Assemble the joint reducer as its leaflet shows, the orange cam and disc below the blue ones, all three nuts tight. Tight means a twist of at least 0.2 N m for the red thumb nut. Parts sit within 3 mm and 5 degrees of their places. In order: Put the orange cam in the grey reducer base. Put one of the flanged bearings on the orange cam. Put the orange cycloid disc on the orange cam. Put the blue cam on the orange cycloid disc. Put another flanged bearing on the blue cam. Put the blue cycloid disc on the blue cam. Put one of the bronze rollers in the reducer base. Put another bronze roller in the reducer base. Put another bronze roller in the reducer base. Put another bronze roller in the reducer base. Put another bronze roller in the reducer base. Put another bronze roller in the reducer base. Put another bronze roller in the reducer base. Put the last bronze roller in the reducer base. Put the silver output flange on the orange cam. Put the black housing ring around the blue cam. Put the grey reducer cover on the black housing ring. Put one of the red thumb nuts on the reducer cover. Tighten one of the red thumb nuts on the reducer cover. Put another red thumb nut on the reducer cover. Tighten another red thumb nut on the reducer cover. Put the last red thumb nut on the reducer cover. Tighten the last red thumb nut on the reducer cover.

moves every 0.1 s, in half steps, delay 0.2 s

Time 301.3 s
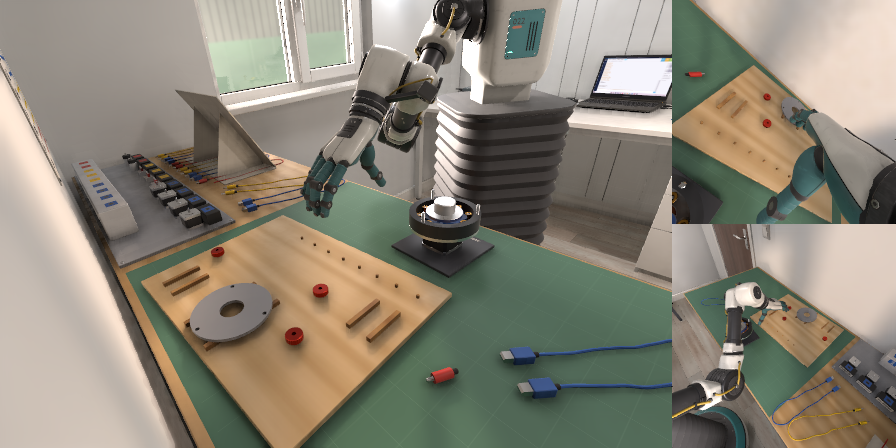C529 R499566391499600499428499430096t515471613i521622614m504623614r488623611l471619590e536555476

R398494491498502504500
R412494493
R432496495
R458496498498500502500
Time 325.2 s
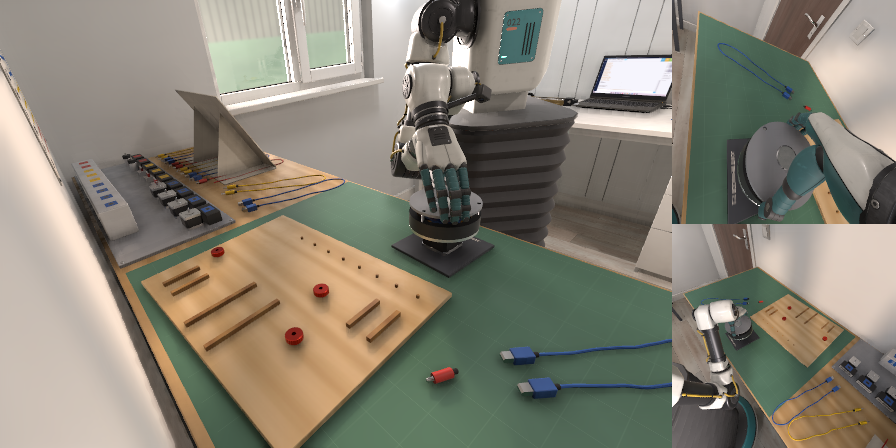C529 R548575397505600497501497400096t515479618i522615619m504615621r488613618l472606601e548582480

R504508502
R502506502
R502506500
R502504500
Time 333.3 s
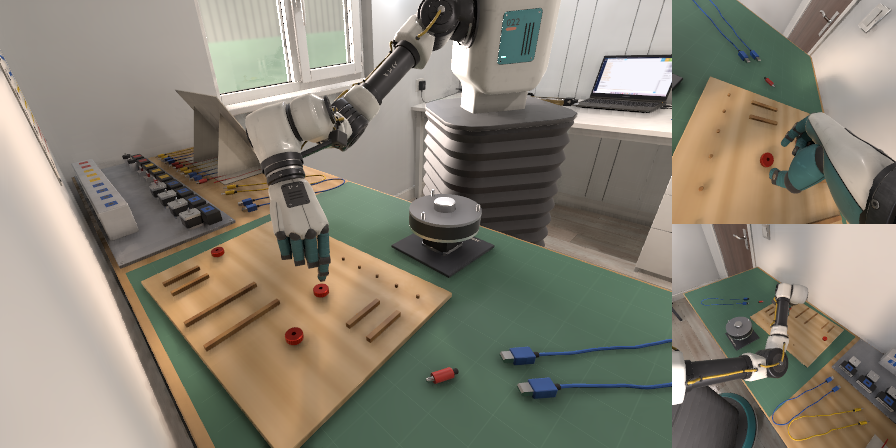C529 R487585367500600500534500406024t515520625i515573625m506544574r490540566l478539560e505551463

R504526502
R502520502
R502516502500500500500
hold
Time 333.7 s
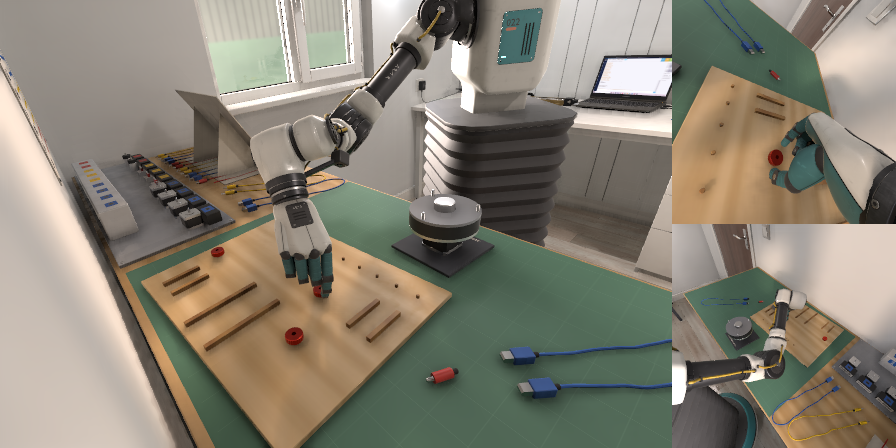C529 R488592367500600500534500406024t515520625i515573625m506544574r490540566l478539560e507553462

hold
R502496502
hold
hold
Rt500506500i500495500
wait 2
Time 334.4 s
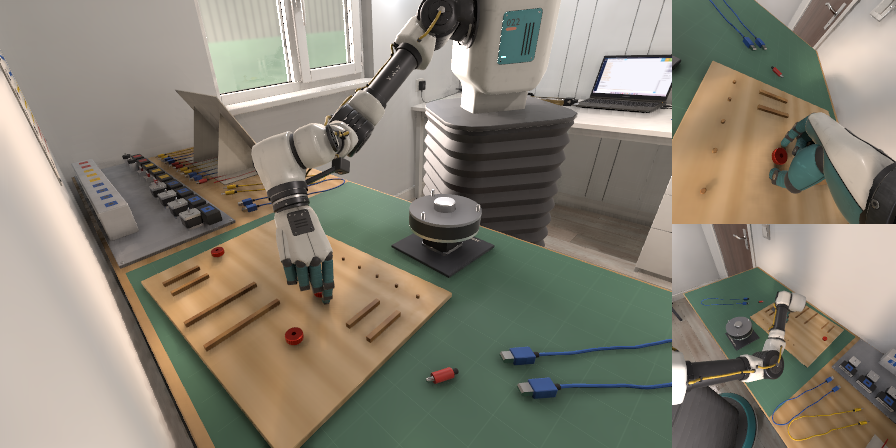C529 R488594367500600500534500406022t515521625i515573625m506543574r490540566l478539560e507553462

Rt500505500i500495500
Rt500504500i500495500
Rt500505500i500495500
Rt500505500i500494500
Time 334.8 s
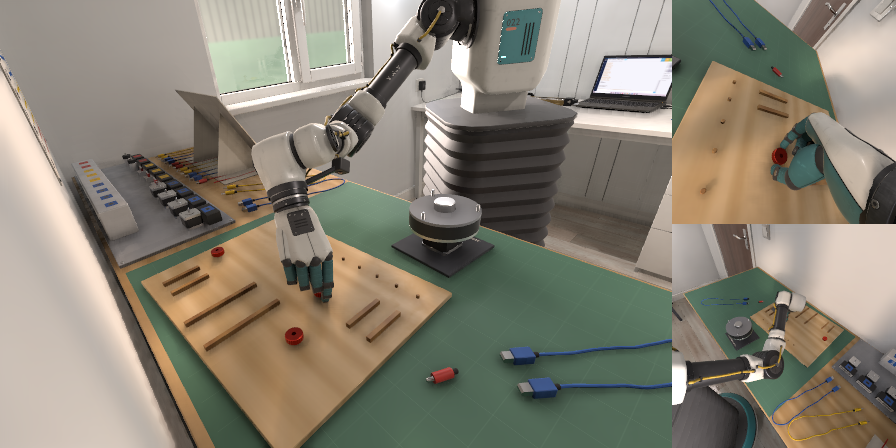C529 R488594367500600500534500406014t515527625i515568626m506543574r490540566l478539560e507553462

Rt500503499i500496499
Rt501506498i501492498m500500498r500500498l500500498
Rt501508497i501491497m500500497r500500497l501500497
Rt501510497i501490497m500500497
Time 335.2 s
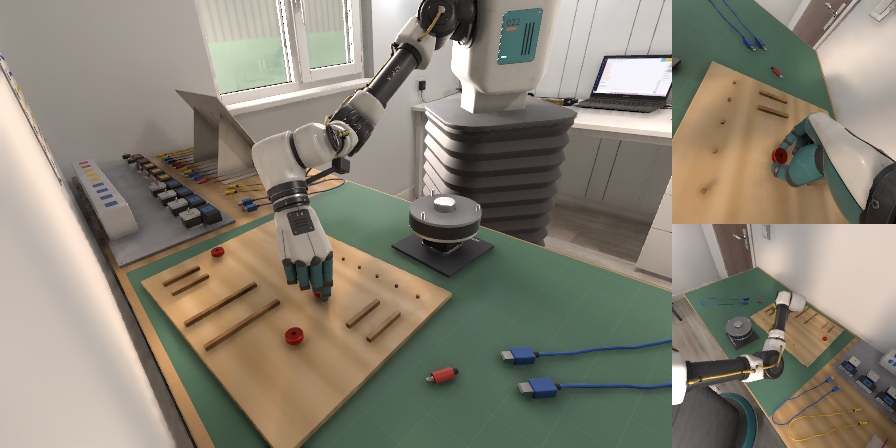C529 R488594367500600500534500406011t515529625i515565626m506544574r490540566l478539559e507553462

Rm500500497r500500497l501501497
R502486502i501491498m500500497r500500497
R502470502m500500497l501500498
R504448502500494500500m500500497r500500497l500500498
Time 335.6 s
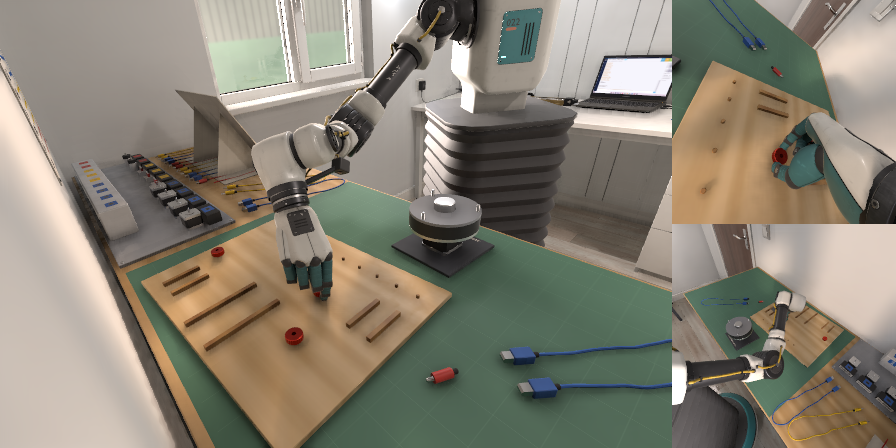C529 R488593367500600500534500406010t515529624i515564625m506544570r490540562l479540556e507553462

R508430504500484500500
R518420508500472500500t500509498m500500497r500501497l500500498
R534420517500466500500
R551430525500462498500m500500497r500501498l500501498
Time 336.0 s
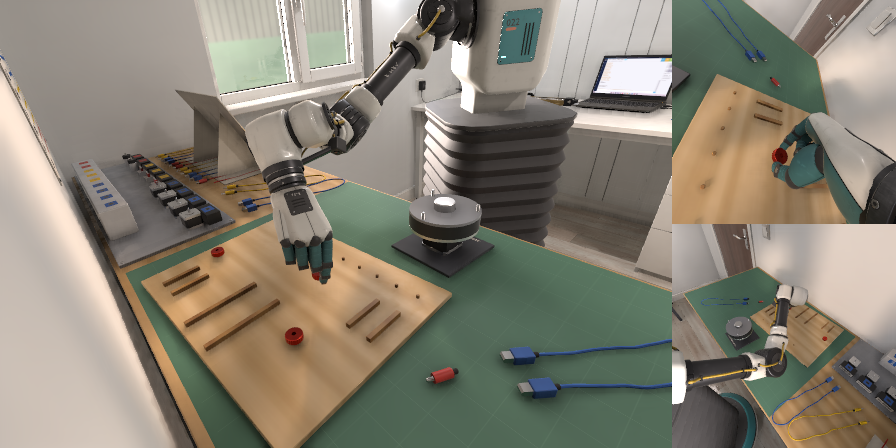C529 R490579368500600500546500411010t515529624i515565626m507544566r490540559l479540553e504548461

R563440532500460498500
R573456536500460500500
R579468538500462500500m500501498r500501499l500501499
R583480538500462498500
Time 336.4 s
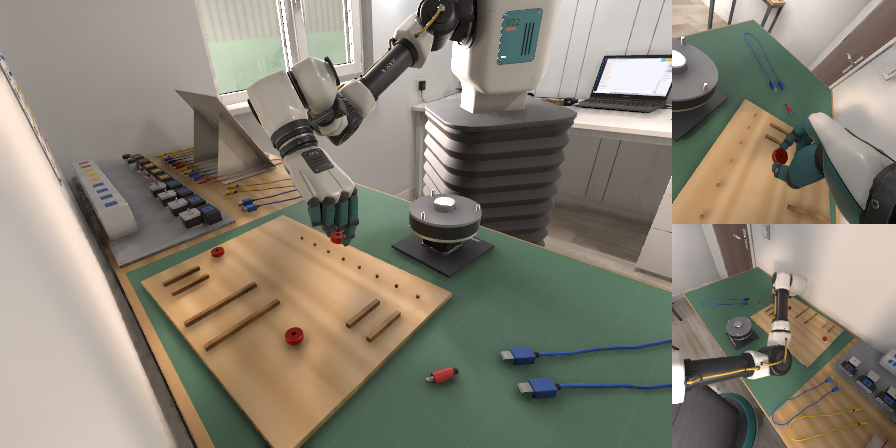C529 R503568374499600499569500428010t515529624i515565626m507544564r490541557l478541552e500545463

R583488538500460498500
R585496538502460498500r499501499
R583500538502462500500
R579502536500464500500
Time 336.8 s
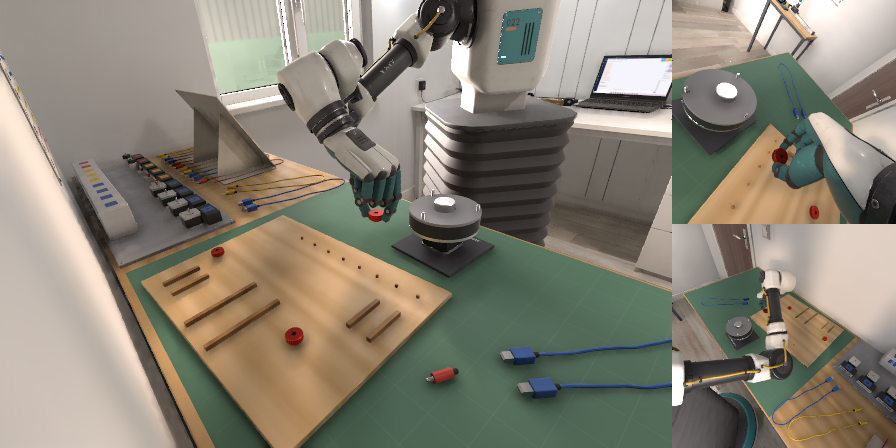C529 R517567380500600499584500446010t515529624i515565626m507545562r490542556l478542551e501547465

R569502532500468498500
R557500525502474498500
R544500521502480500500
R530498515500486500500
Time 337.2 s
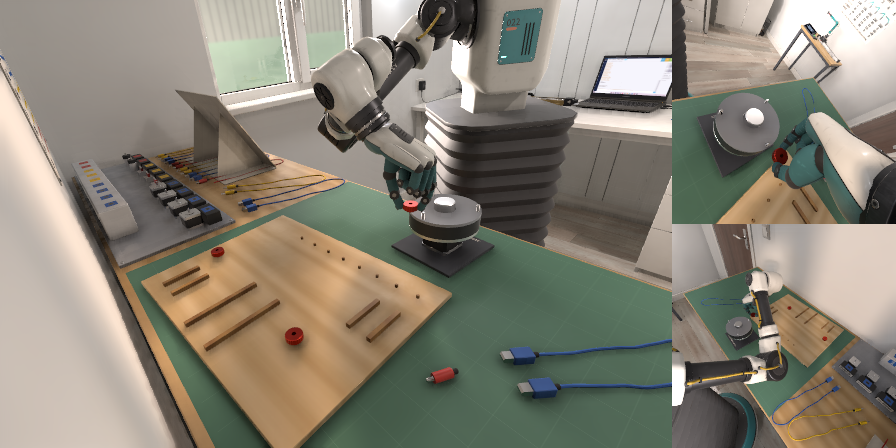C529 R531568387500600500594500467010t515529624i515565626m507545562r490542556l478542551e505552464

hold
hold
hold
hold
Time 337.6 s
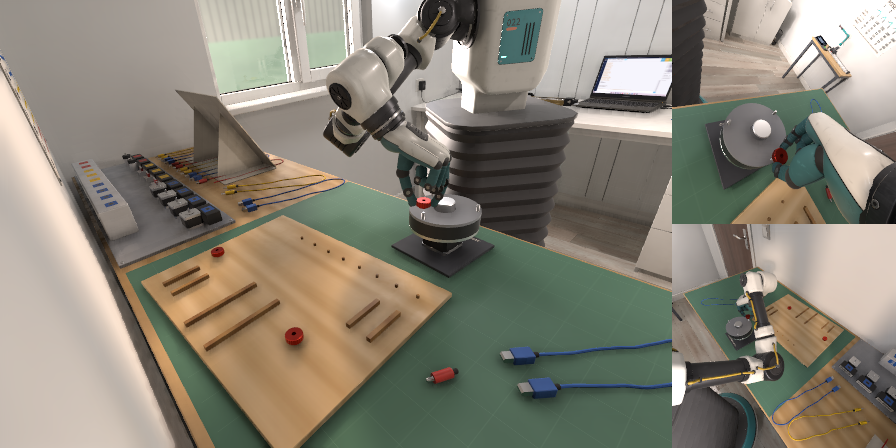C529 R535568389500600500596500473010t515529624i515565626m507545562r490542556l478542551e507553464

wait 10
R504500500
R506504500
R506508500
R504506502
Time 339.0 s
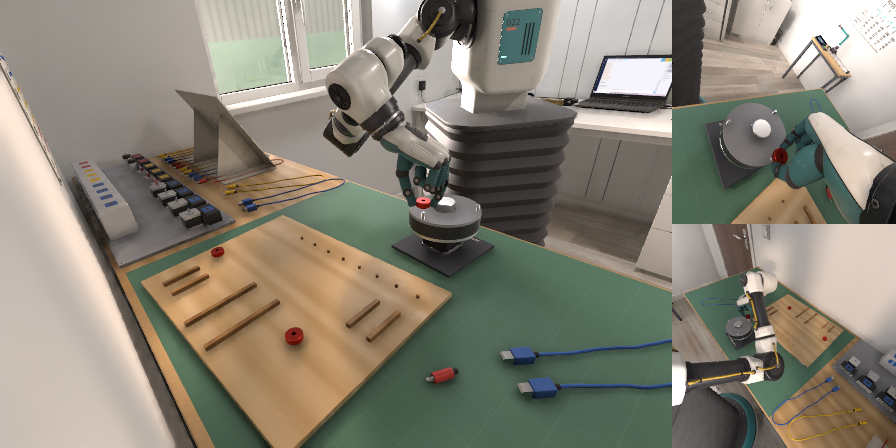C529 R535568388500600500596500473010t515529624i515565626m507545562r490542556l478542551e507554463

R502504502
R502502502
R502502500
R504502500
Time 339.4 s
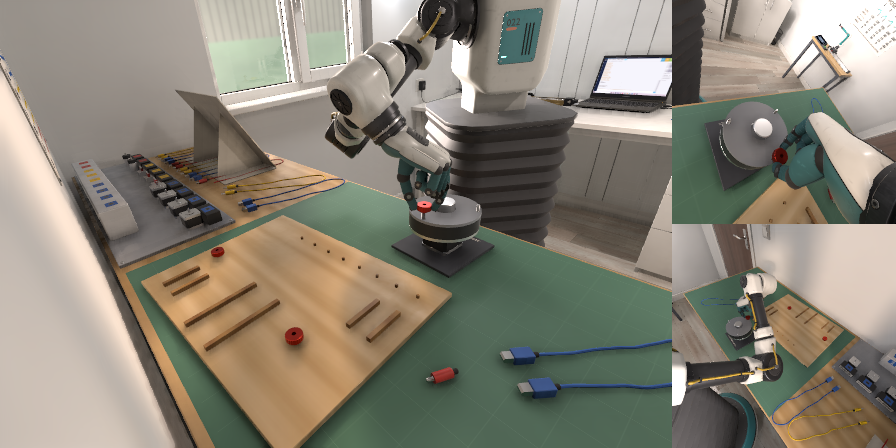C529 R535570388500600500596500473010t515529624i515565626m507545562r490542556l478542551e508555464

R502502502
R502504502
R502506502
R504506502
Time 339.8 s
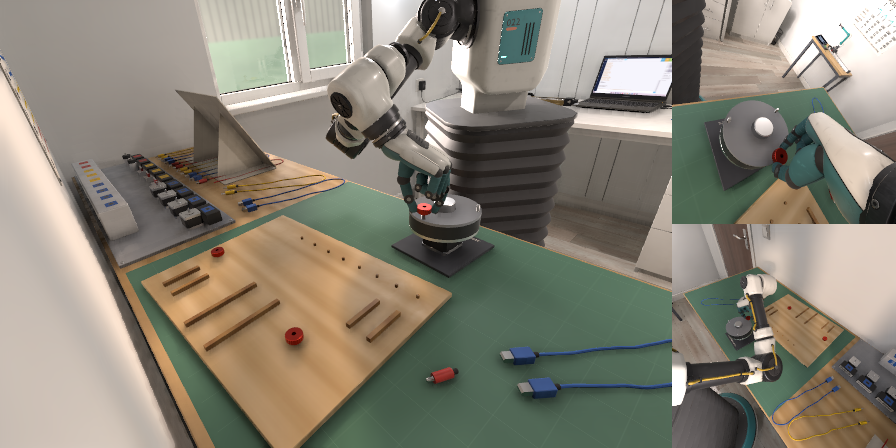C529 R535571388500600500596500473011t514529624i515564626m507545562r490542556l478542551e508555464

R502502502
hold
hold
R502496500500502500500t502512497i501490497
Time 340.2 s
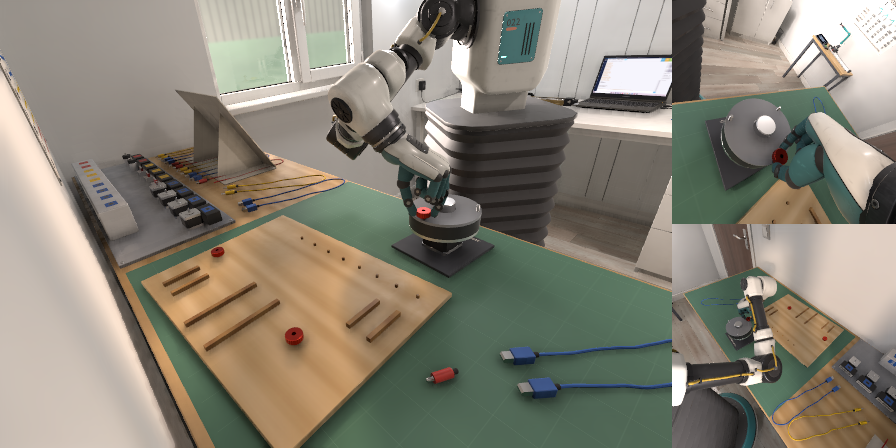C529 R535573388500600500596500473011t514529624i515564626m507545562r490542556l478542551e508556465

R502496500500508500500t502514496i502488496
R504496500500518500500i502487496r500501500
R502496502500532500500
R502496502500564500500
R502496502500592502500
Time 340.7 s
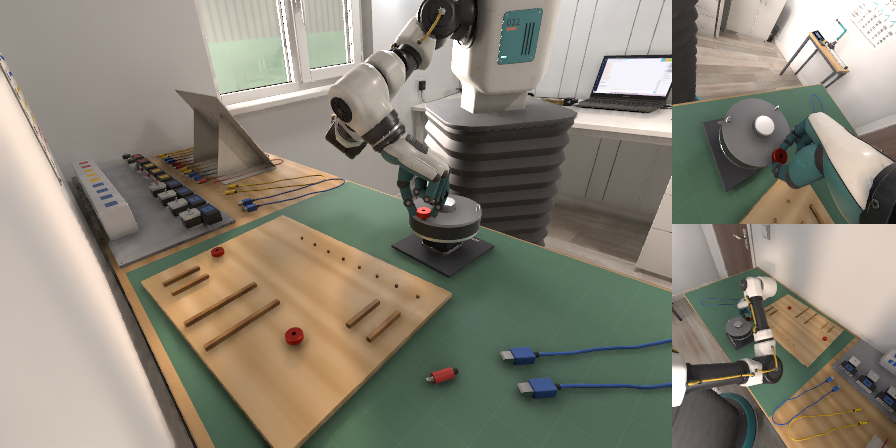C529 R535573388500600500593500464010t515529624i515563625m507545562r490543556l478542551e506555468

R504496502500604502500
R504496500498606500500
R504496500498600500500
R502496500498592500500
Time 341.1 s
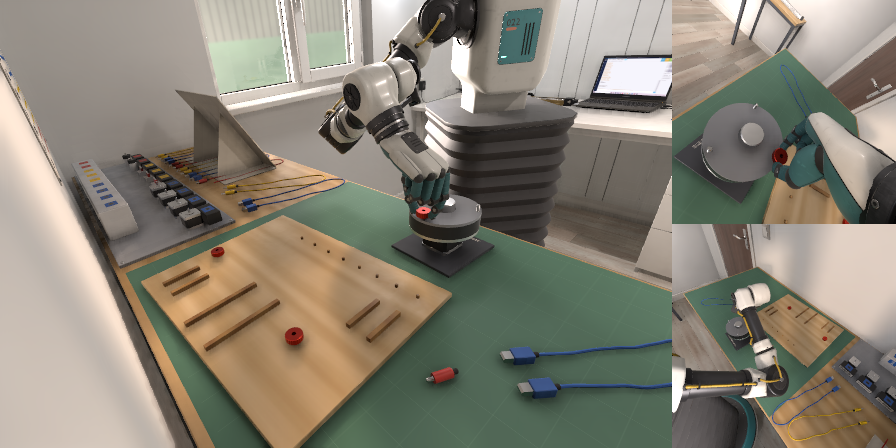C529 R535573388500600500555500416010t514529624i515564625m507545562r490543556l478542551e507559479

R502496498500588502500
R502496498502586502500
R504496500502586500500
R504496500502584502500
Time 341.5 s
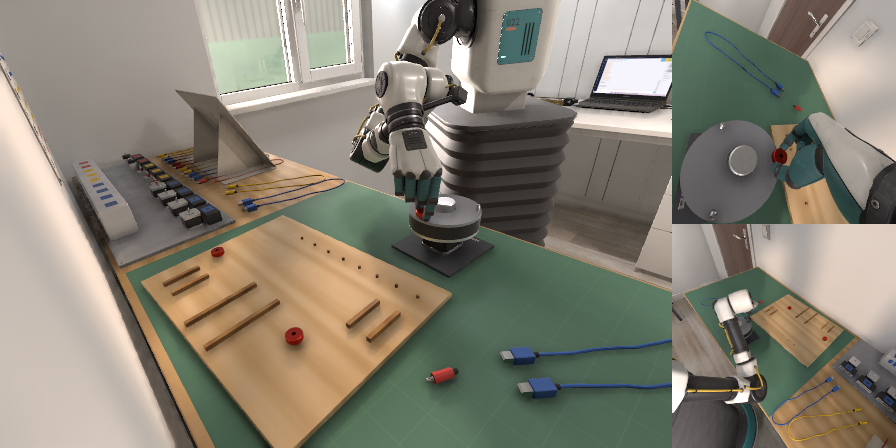C529 R535573388501600499492499400010t515529624i515563625m507545562r490543556l478542551e536577473

R504496500502590502500
R504496500504592502500
R506496500504576502500t504514497
R506496500502556502500
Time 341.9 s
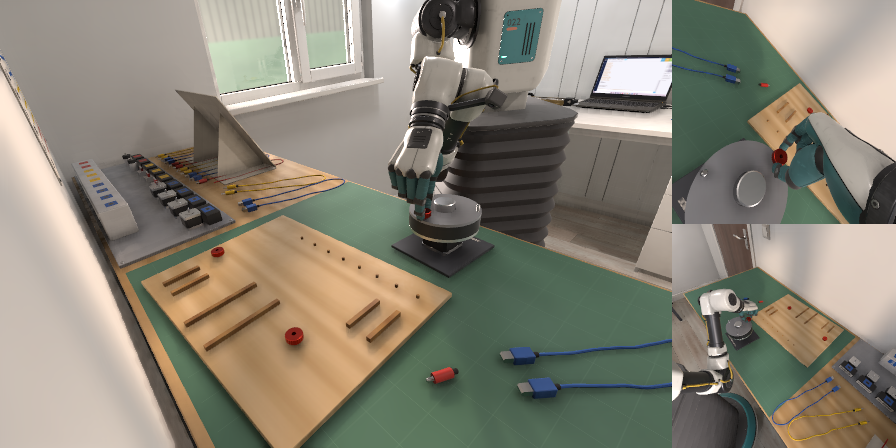C529 R535573388501600499435499424010t514529624i515563625m507545562r490543556l478542551e564579463

R504496502502544500500
R504496500502538500500
R504496500502538500500
R504496500500536500500
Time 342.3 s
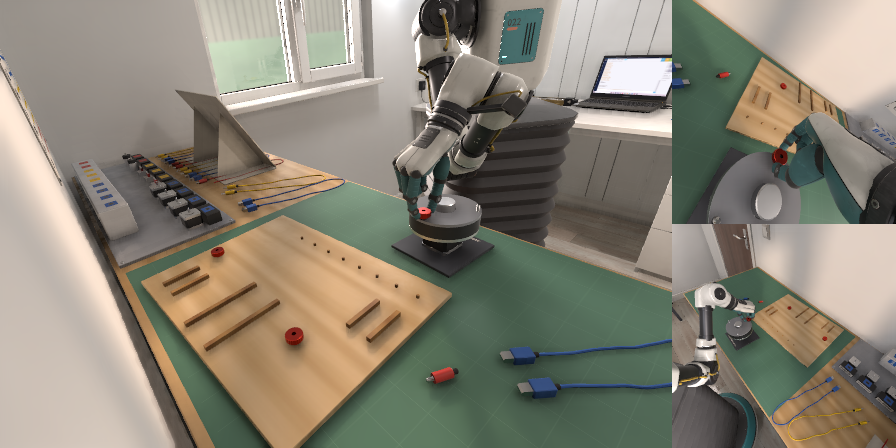C529 R535573388500600499411500455010t515529625i515563625m507545562r490543556l478542551e572576457

R504496500500526500500
hold
hold
R504496500500494500500t503512497i502490497
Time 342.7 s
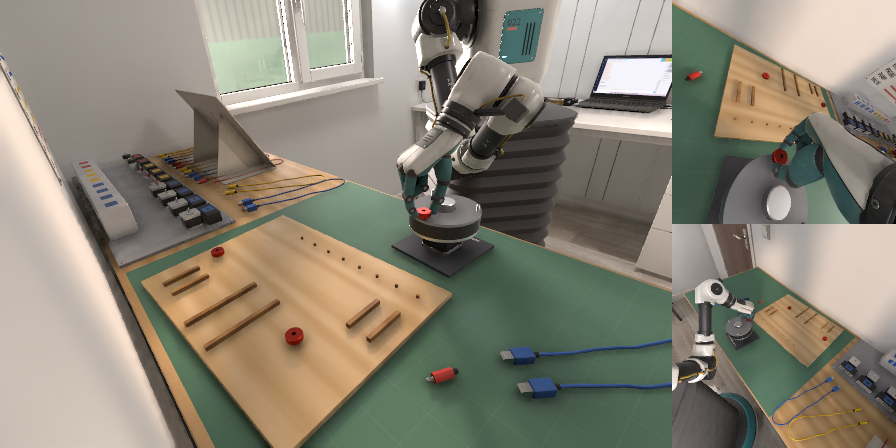C529 R535573388500600499403500475010t515529625i515564625m507545562r490543556l478542551e573574455

R504496500500484500500t501505499i501496499
R504496500500464500500t500499500i500501500
R504496500500442500500t500497500i500502500
R502496502500420500500t500495500i500504500
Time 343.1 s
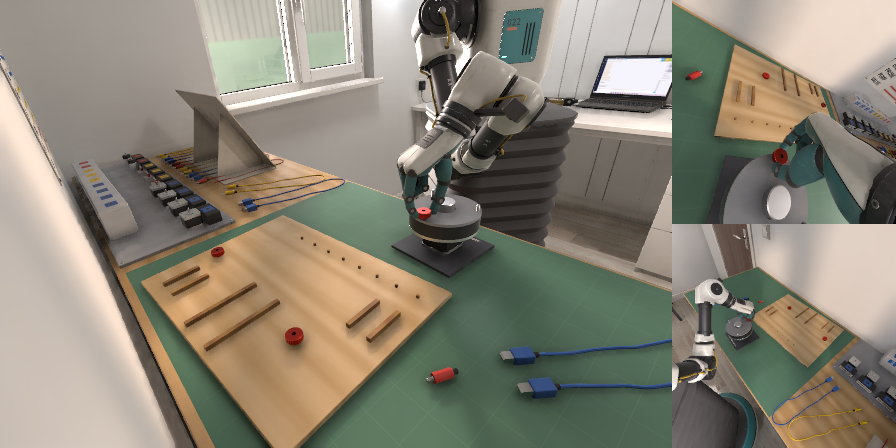C529 R535573388500600500407500464012t515529625i515565626m507545562r490543556l478542551e572575456

R500498504500406500500
R500496504500404500500t500497500i500502500m500500501r500499501l500500501
R502496502500408500500m500499506r500498503l501498503
R502496500498412500500m500500507r501497505l501497504
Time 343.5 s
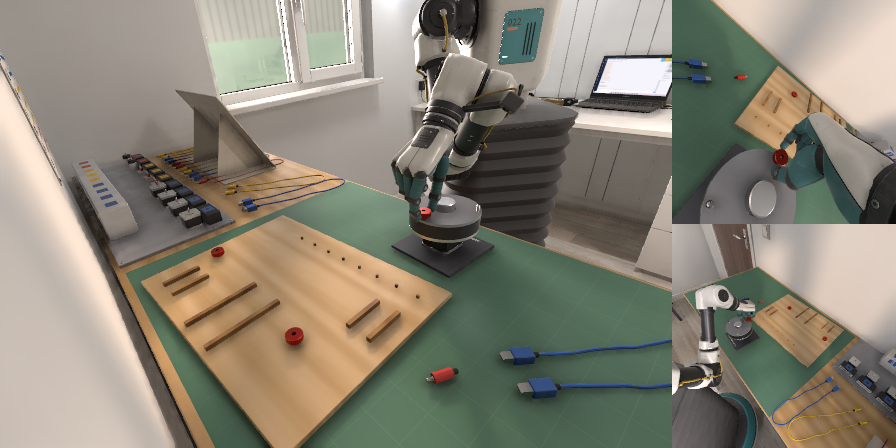C529 R535573388500600500444500417018t515524625i515569626m507545562r490543556l478542551e559579465

R504498502500416500500t500501500m500500506r500499506l501498506
R504498504500414498500
R504498504500414498500m500500502r500500502l500500503
R504496504500410498500m499500502r500500502l500500502
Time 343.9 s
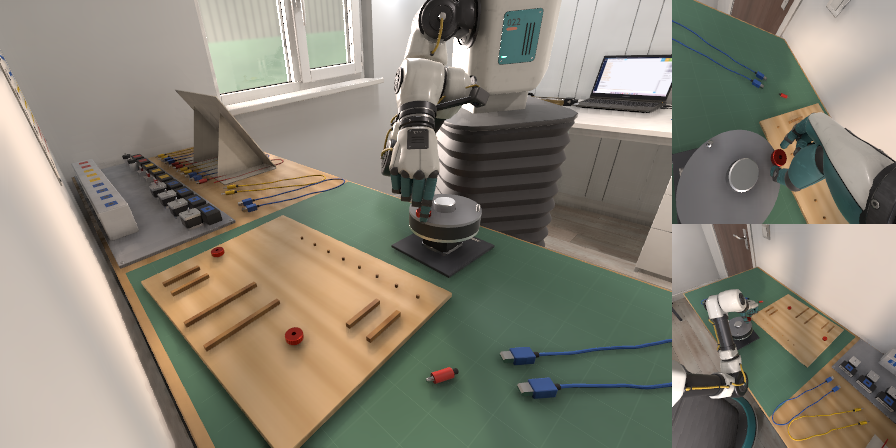C529 R535573388499600500494500400018t515524625i515569626m507544569r490541562l479539556e527573475

R504496502502406496500r500500502
R504496500502400496500m500500502r500500502
R502496498500398498500m500500502r500500502
R502496496498396498500m500500502
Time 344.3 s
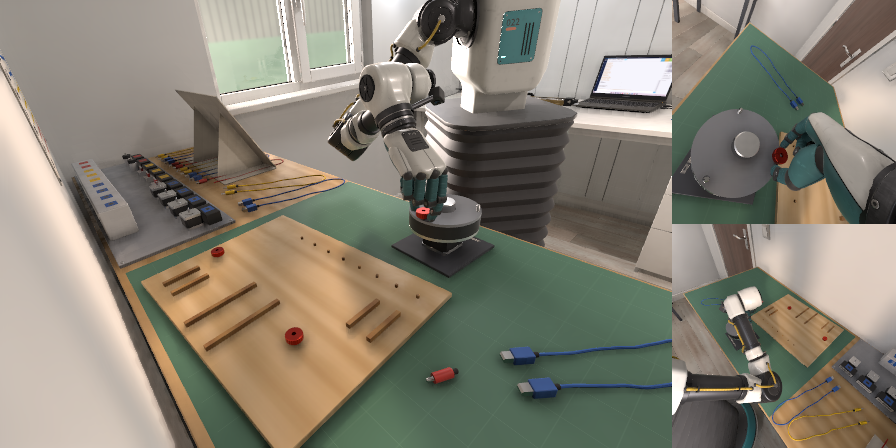C529 R535573389499600501556501417017t515525625i515569626m506544571r490541565l478539559e504556477

R502496498500396498500
R502496500500398498500m500500501
R502496500500428498500
hold
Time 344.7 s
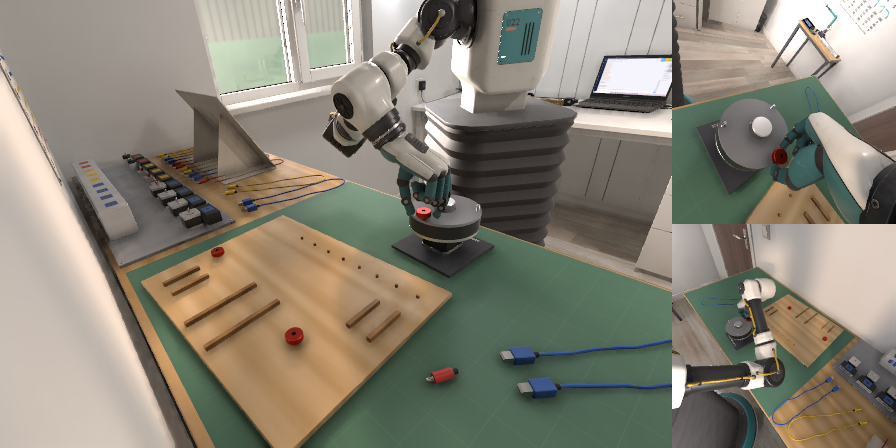C529 R535573388500600499599500484017t515525625i515569626m506544573r490541566l478539559e511556461

R502496504502494502500m500500501
hold
hold
R502498500500502500500t500506500i500495500
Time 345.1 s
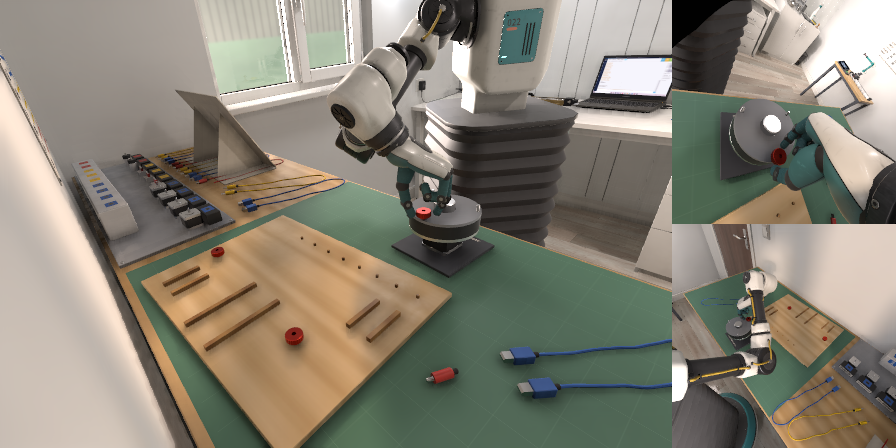C529 R535572388500600500600500499017t515525625i515569626m506544574r490541566l478539559e514557457

R502498500500508500500
R502498502500518500500t500506500i500494500
R502498502500534500500t500500499
R502498502500564500500t501506498i500495498m500500499r500500499
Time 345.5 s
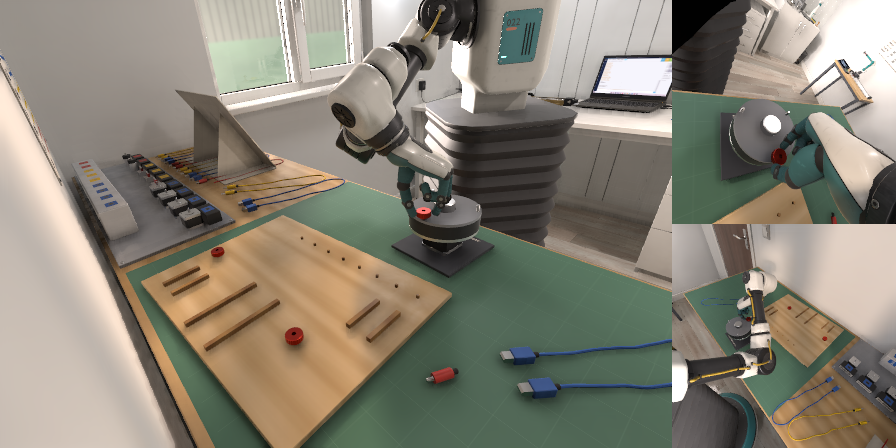C529 R535573388500600500600500495012t515528625i515566626m506544574r490541566l478539559e513556458

R502498502500592500500t502512497i501491497m500500497r500500497l501501498
R502496504500606500500t503516496i502488496
R502496504498608500500m500500497r500500497l501501497
R504496502498606500500t503513497m500500497r500500497
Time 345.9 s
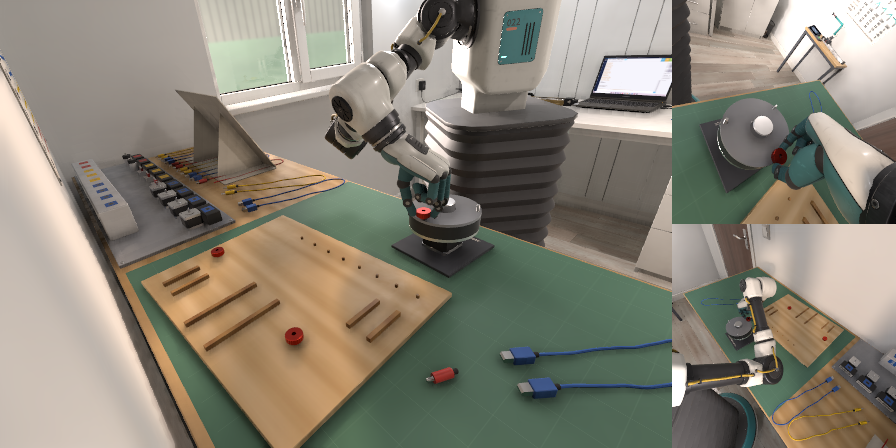C529 R535573388500600501585501448010t514529624i515564625m506544573r490541564l479540558e504555473

R506496500498602500500t503512497m500500497l500500498
R506496500498596500500i501487496m500500497r500500497l500500498
R504496498500590502500
R504496498500588502500m500500497r500501497l500501498
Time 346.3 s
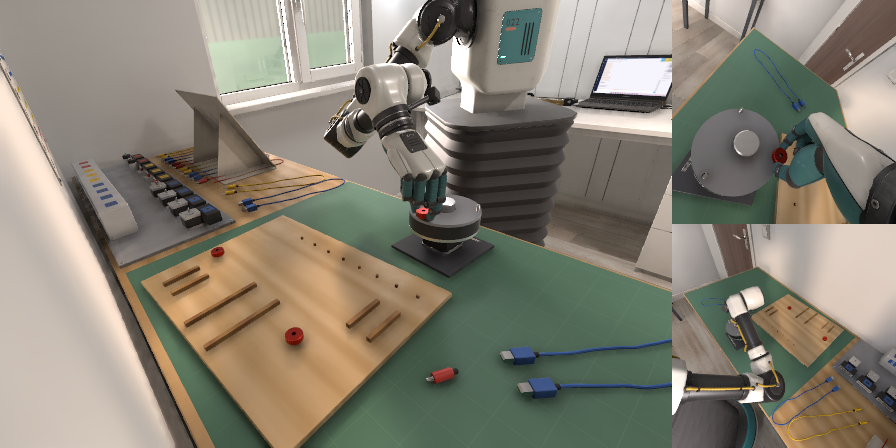C529 R535573388501600500529500404010t513530624i516564625m506544569r490541561l479540555e515567478

R504496500502586502500
R504496500502586502500t504514496i502489497m500500497r500501497l500501498
R504496500502592502500
R504496500502598502500m500501497r500501498l500501498
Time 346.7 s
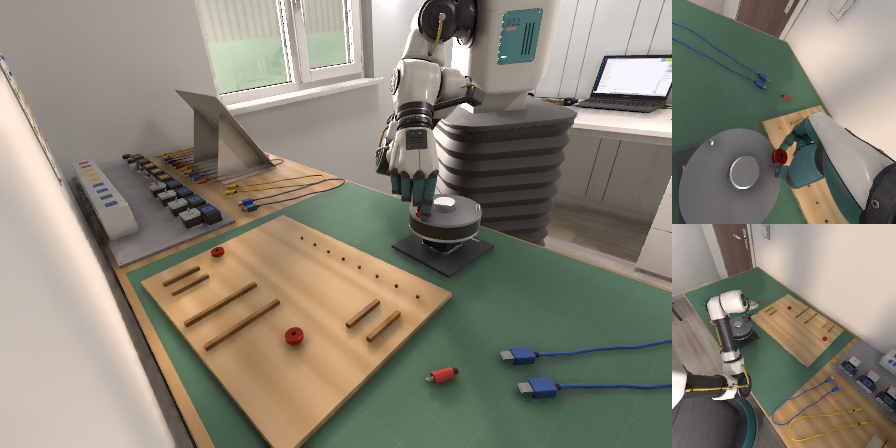C529 R535573388501600499461500408010t513529624i515564625m507544565r490542558l478541553e550579468

R504496500502588502500
R504496500500564502500
R504496500500546502500
R504496500502538500500
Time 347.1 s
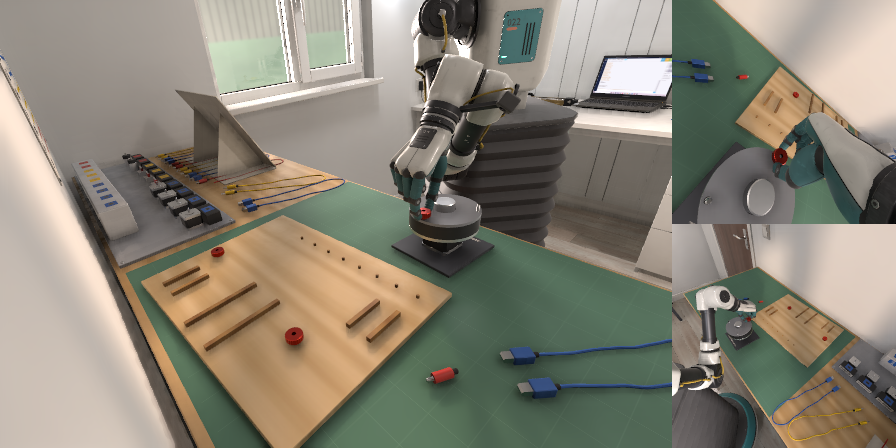C529 R535573389501600500419500442010t513530624i516564625m507545563r490542556l478542551e569577460

R504496500502536500500
R504496500500536500500
R504494498500528500500
R504494500500516500500
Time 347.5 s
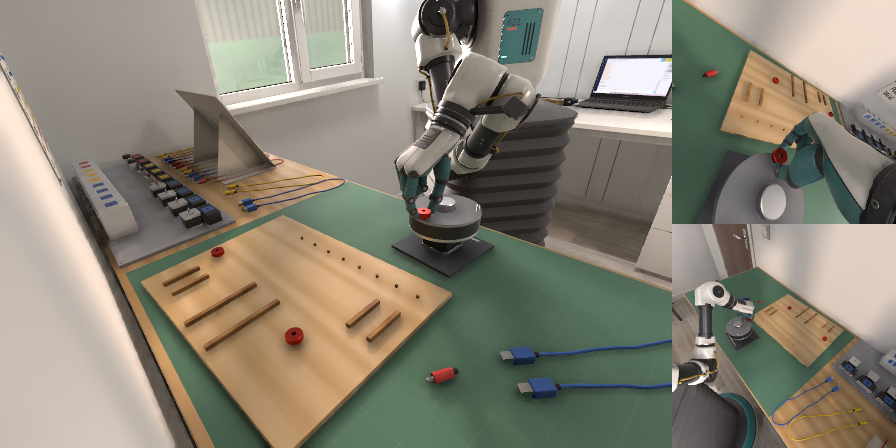C529 R535573389500600500406500466010t514530624i516564625m507545563r490542556l478542551e573575456

hold
hold
R504496500502494500500t504510498i501491498
R504496500500484500500t501503499i500497499
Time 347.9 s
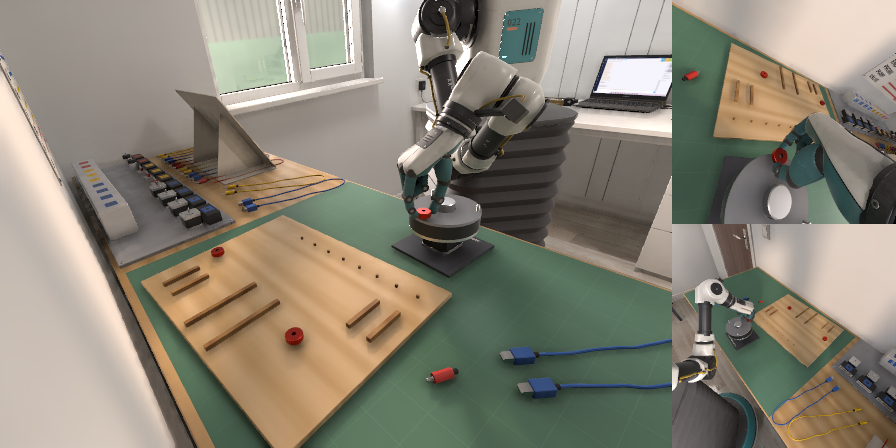C529 R535573389500600499403500475010t514530624i516564625m507545563r490542556l478542551e573575455

R502496500500464500500t500499500i500501500
R502496500500442500500t500497500i501503500
R502496500500420500500t500496500i501504500
R502496502500408500500
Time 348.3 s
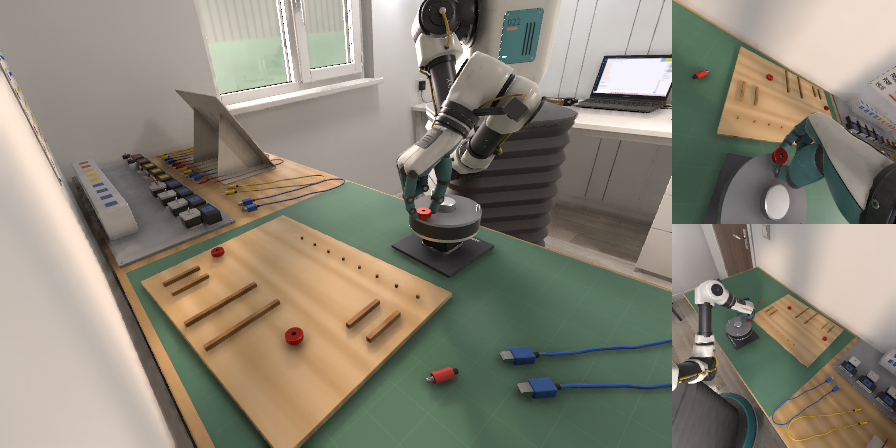C529 R535573388500600500412500453013t514528624i515567626m507545563r490542556l478542551e571576458

R502496504500404500500i500501500
R502496504498408500500i499500500m500499504r500500503l501498502
R502496502498414500500t501499500m500498507r500499504l500499503
R502496502500414500500m500499508r500497504l501498505
